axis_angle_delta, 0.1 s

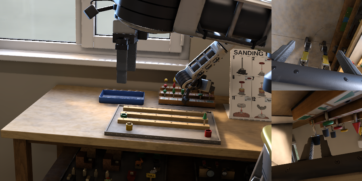R 158 -694 85, -54 -77 -34, 82 -57 0, 18. L 399 64 314, 0 0 -100, 0 -100 0, 110. Base. Camera 259 846 502, 14 -95 -28, -99 -16 4

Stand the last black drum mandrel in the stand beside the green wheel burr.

right position: 0.0 0.0 -0.5; gripper: 1.0
base: 0.0 0.0 0.0
